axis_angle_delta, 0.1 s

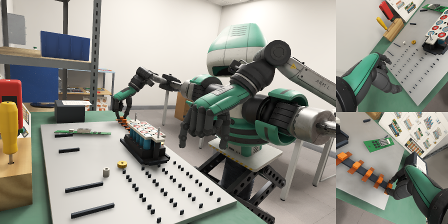R 482 -299 40, 0 1 -100, 100 2 0, 5, tips 15 31 124, 16 59 126, 6 44 74, -10 40 66, -22 39 60. L 510 271 149, 0 1 -100, -94 34 0, 53, tips 16 -1 125, 15 -93 125, 6 -43 74, -10 -41 66, -22 -39 59. Base. Camera 821 586 313, -54 -81 -24, -84 52 13

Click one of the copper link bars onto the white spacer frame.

right position: -0.1 0.0 -0.1; rotation: -0.04 1.00 0.04 0.2; gripper: 0.0; thumb: 0.1 1.3 -0.4; index: 0.2 -1.0 -0.4; middle: 0.0 0.0 -0.2; ring: 0.0 0.0 -0.2; little: 0.1 0.1 -0.2
left position: 0.0 0.0 0.0; gripper: 5.3; thumb: 0.0 -0.1 0.0; index: 0.0 0.0 0.0; middle: 0.0 0.0 0.0; ring: 0.0 0.0 0.0; little: 0.0 0.0 0.0
base: 0.0 0.0 0.0
